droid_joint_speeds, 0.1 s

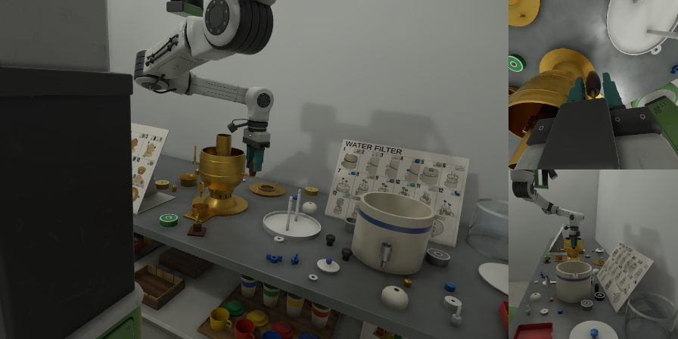R joints -77 75 107 114 -69 -82 -11, 670 100 175, 0 0 -100, -50 -86 0, 34. Torso joints 509. Base. Camera -268 -353 469, 86 42 -28, 45 -89 9

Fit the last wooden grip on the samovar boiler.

[0.01, 0.20, -0.34, 0.18, -0.31, -0.25, -0.07, 0.63, -0.013, 0.000, 0.000, 0.00]
